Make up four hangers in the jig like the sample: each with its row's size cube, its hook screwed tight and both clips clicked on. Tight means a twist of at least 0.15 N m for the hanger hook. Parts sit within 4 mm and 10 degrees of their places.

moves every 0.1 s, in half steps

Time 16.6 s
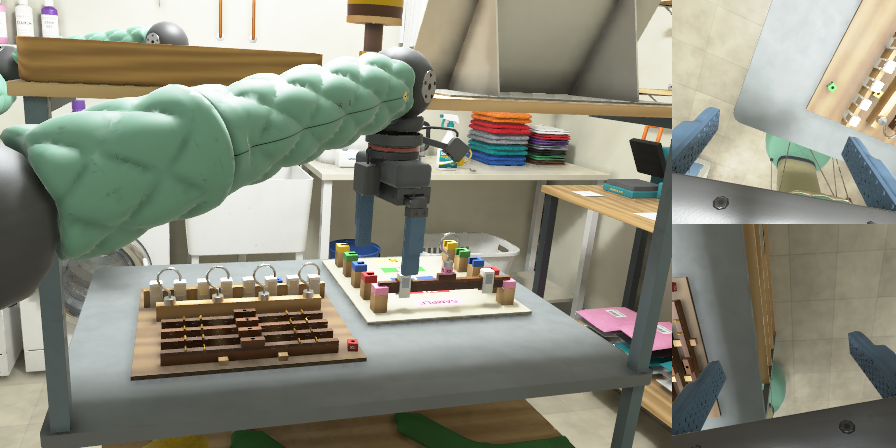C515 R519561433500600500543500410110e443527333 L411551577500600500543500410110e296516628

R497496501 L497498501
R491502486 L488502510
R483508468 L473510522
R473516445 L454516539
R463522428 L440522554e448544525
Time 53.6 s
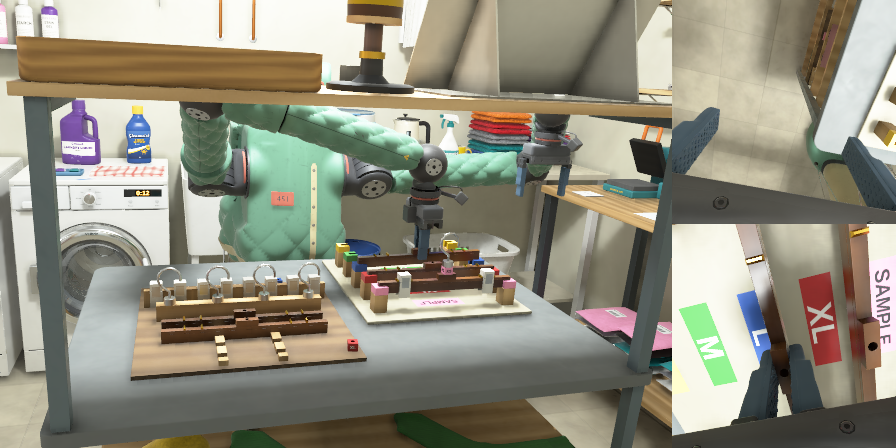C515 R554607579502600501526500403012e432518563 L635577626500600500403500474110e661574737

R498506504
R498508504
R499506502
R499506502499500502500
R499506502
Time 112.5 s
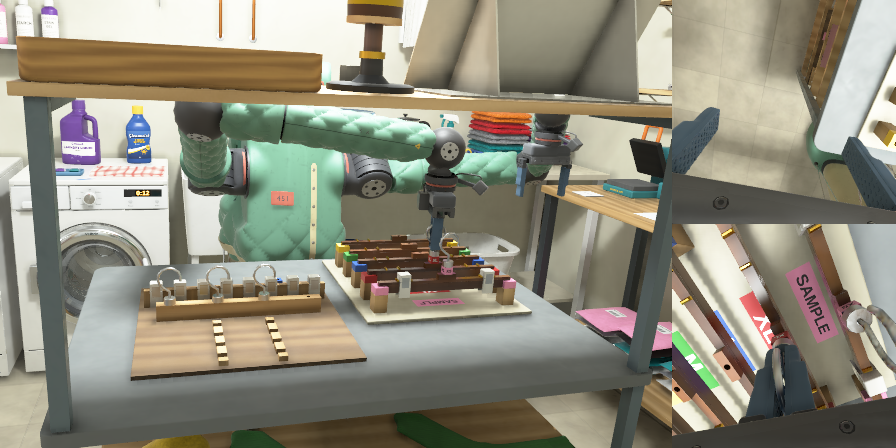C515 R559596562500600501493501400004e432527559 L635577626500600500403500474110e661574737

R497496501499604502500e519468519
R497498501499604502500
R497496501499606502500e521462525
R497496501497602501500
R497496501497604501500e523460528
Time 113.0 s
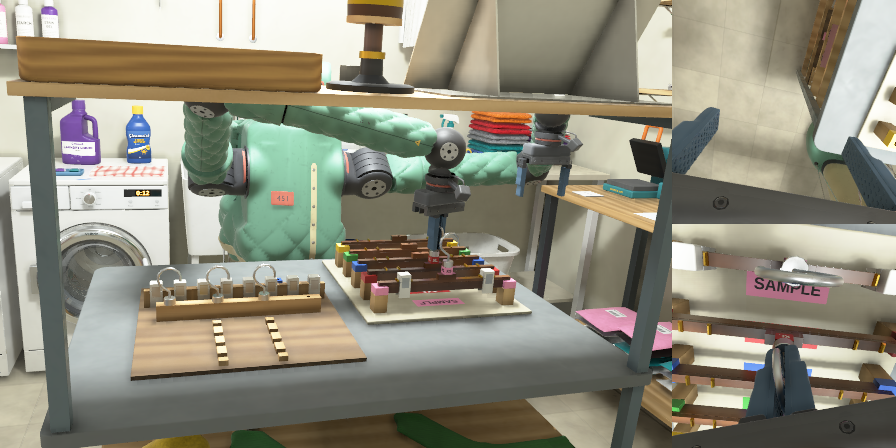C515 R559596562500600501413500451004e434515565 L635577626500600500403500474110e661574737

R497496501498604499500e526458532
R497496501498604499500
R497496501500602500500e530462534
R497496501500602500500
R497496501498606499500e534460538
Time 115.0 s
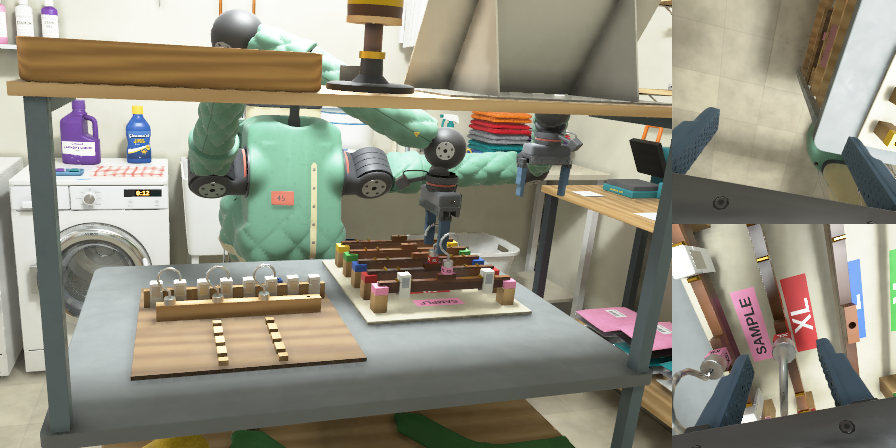C515 R559596562500600500468500595057e443491585 L635577626500600500403500474110e661574737

R497498501500404500500
R497498501500402500500e492558448
R496498503500402500500e495556454
R498496504500404500500
R498498504500402500500e498558458
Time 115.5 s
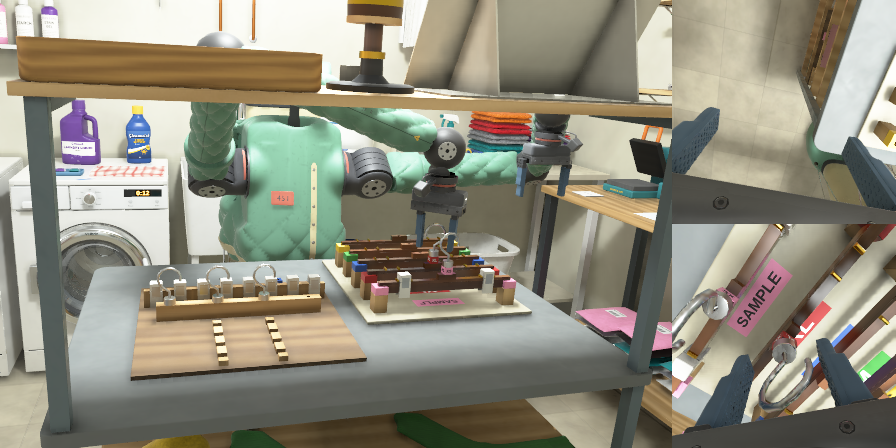C515 R559596562500600499405500531057e437504573 L635577626500600500403500474110e661574737

R497498501502402501500e499554463
R497498501502402501500
R497498501500402500500e502556467
R497498501500404500500
R498496504500404500500e505550473
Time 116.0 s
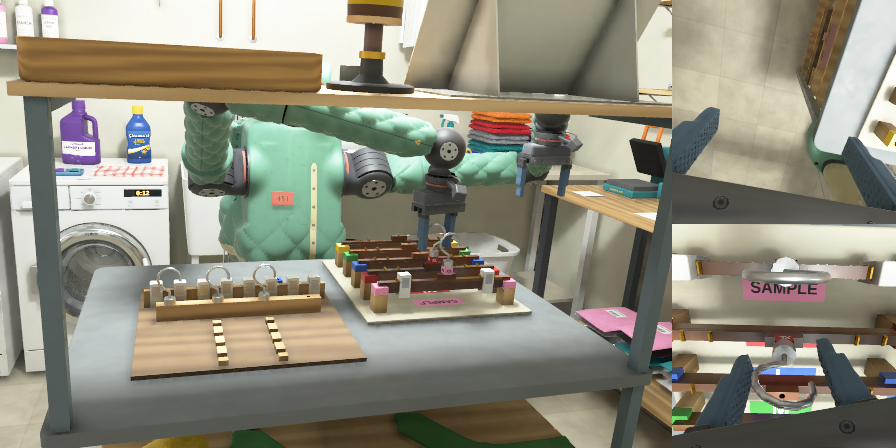C515 R559596561500600500419500442057e434517564 L635577626500600500403500474110e661574737

R496498503500404500500
R497496501500402500500e508548477
R497498501500404500500
R497498501500410500500e509542482
R499498502500444500500
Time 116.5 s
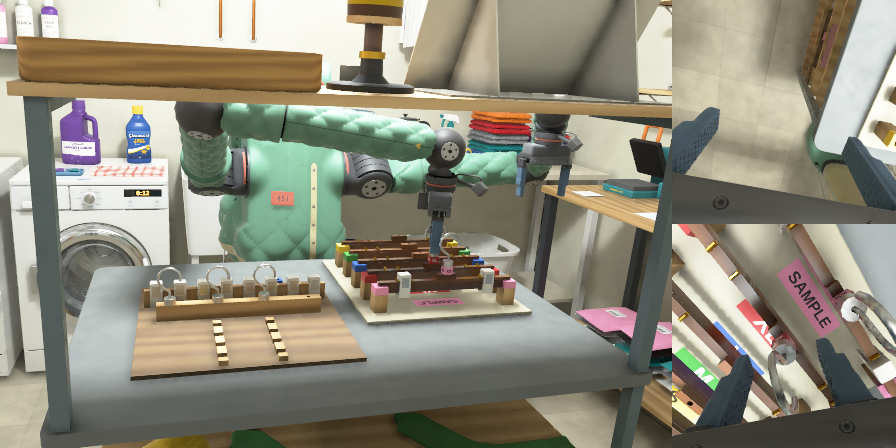C515 R559597561500600500495500400057e432528558 L635577626500600500403500474110e661574737

R498496504
hold
hold
R497496501501502498460
R497496501501506498460
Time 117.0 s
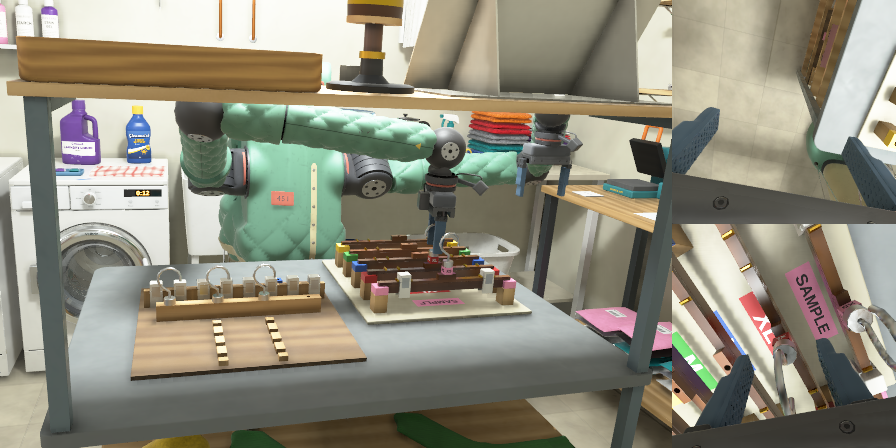C515 R559596562500600500503500400057e432528558 L635577626500600500403500474110e661574737

R497498501500514500460
R497498501500526500460
R499496502500546500479e516488508
R496496503500566500500
R496496503500584500500e518472517
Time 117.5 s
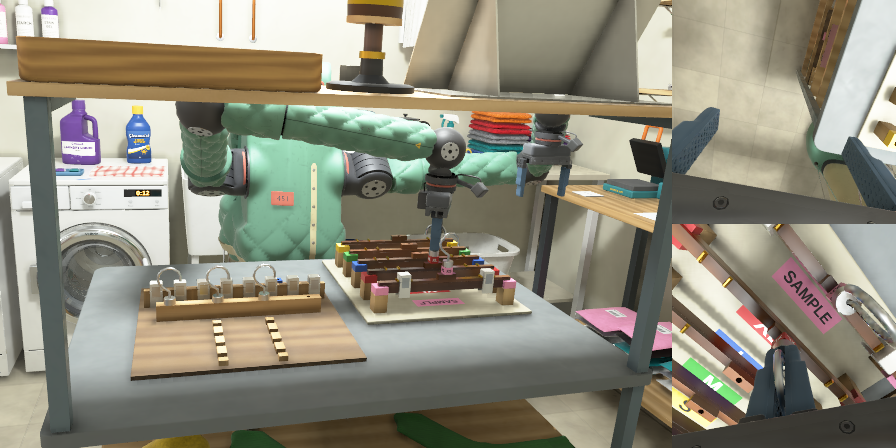C515 R559597562500600500468500405004e433525560 L635577626500600500403500474110e661574737

R497496501500592500500
R497496501500598500500e521468520
R497496501500598500500
R497496501500596500500e524466524
R497496501500598500500
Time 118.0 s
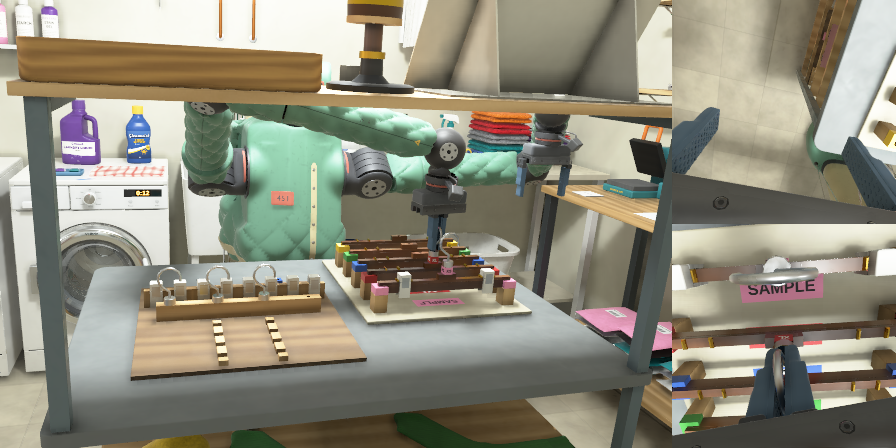C515 R559597562500600500406500467004e434513566 L635577626500600500403500474110e661574737

R496496503500598500500e527464530
R497498501500598500500
R497496501498598499500e530464532
R497496501500600500500
R496496503500598500500e535464537
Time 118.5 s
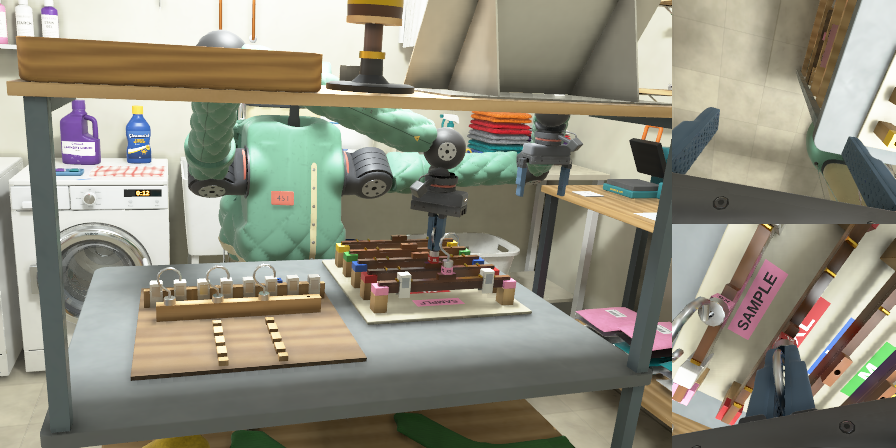C515 R559597562500600500417500556004e438501575 L635577626500600500403500474110e661574737

R497496501500594500500
R499496502498568499500
R497496501500542500500e526490519
R497496501500528500500
R497496501498526499500
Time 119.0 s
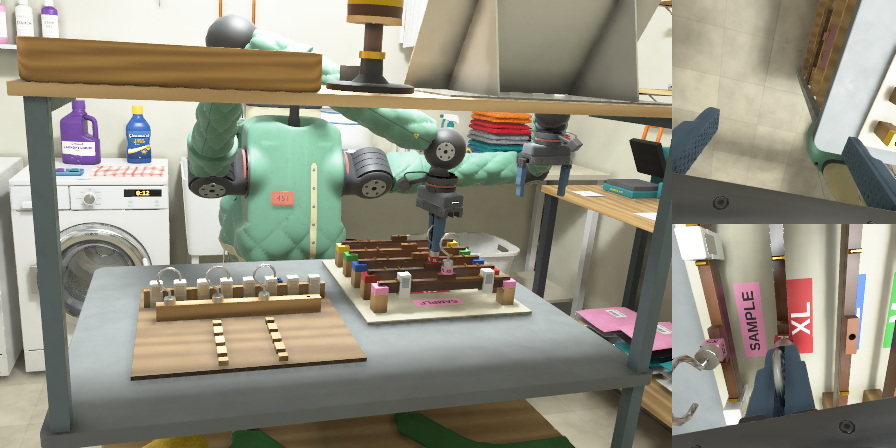C515 R559597562500600501461499592004e443493584 L635577626500600500403500474110e661574737

R497496501498528499500
R497496501500526500500
R497496501500516500500
R497496501498508499500
hold
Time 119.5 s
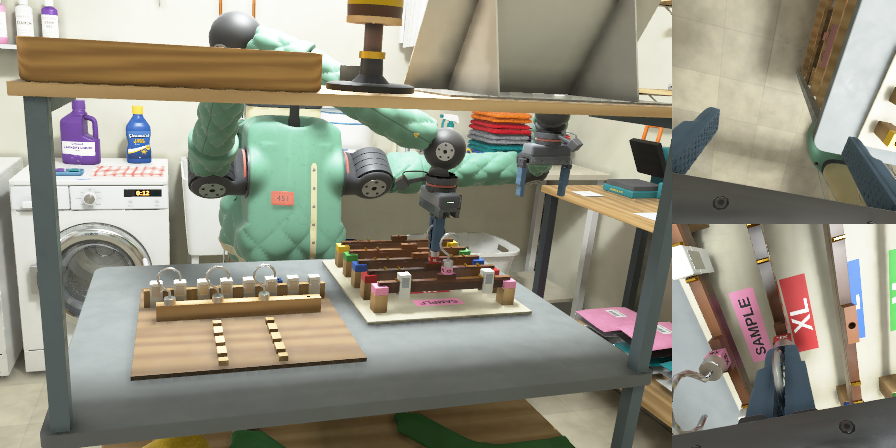C515 R559597562500600500476500597004e444491586 L635577626500600500403500474110e661574737

hold
R497496501500502500537
hold
hold
hold
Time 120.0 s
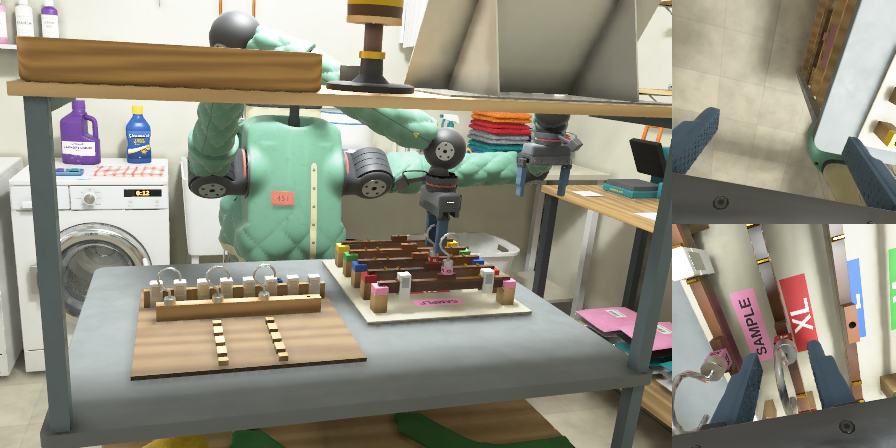C515 R559597562500600500476500597041e444491586 L635577626500600500403500474110e661574737

hold
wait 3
R497492501
R497474501
R496454503
R496440503e504490509
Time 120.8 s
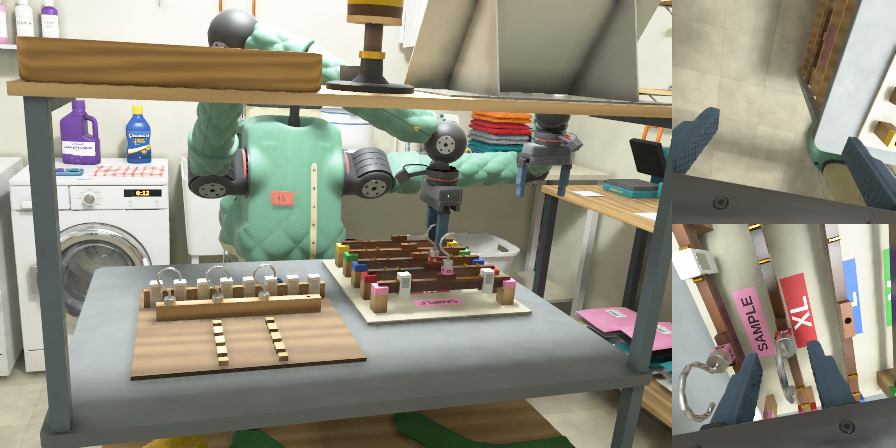C515 R559592562500600500477500597041e442490587 L635577626500600500403500474110e661574737

R497436501500498500500e503490511
R487444500500484500500
R474464498500468500500
R459488492500448500500
R447508490500432500500e456538454
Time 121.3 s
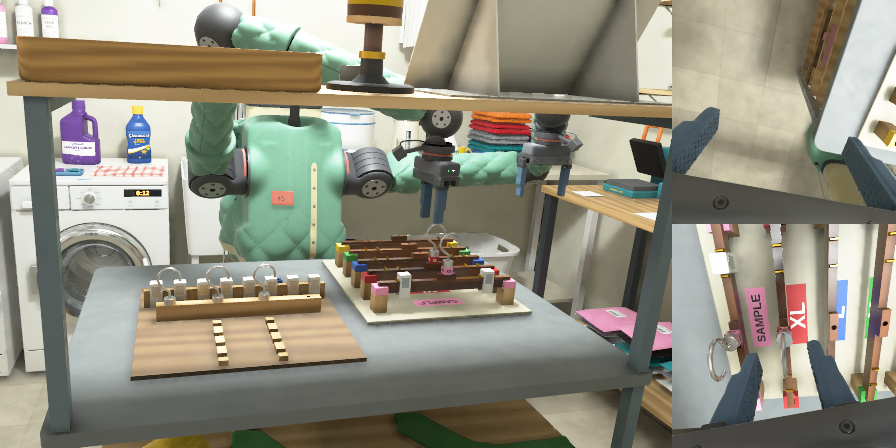C515 R554581561500600500454500589041e434489585 L635577626500600500403500474110e661574737

R442518490500424500500e453542452
R443520492500422500500e452546450
R446520494500424500500e456548451
R446522491500424500500e452552454
R446520491500426500500e455552458
